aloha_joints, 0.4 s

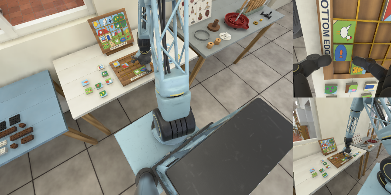R joints 17 29 -3 128 7 17 -25, 555 -176 41, 10 -2 -99, 99 -3 10, 47, tips 0 -36 158, 30 124 157, 0 34 160, -30 124 157. Torso joints 472. Camera -7 169 803, 38 -25 -89, -55 -84 0
[0.303, 0.511, -0.052, 2.237, 0.129, 0.296, -0.437, 0.31, 0.000, -0.036, 0.158, 0.030, 0.124, 0.157, 0.000, 0.034, 0.160, -0.030, 0.124, 0.157, 0.472]

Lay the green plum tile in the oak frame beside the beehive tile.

[0.470, 0.524, -0.060, 2.169, 0.146, 0.387, -0.570, 0.31, 0.000, -0.036, 0.158, 0.030, 0.125, 0.157, 0.000, 0.034, 0.160, -0.030, 0.124, 0.157, 0.472]
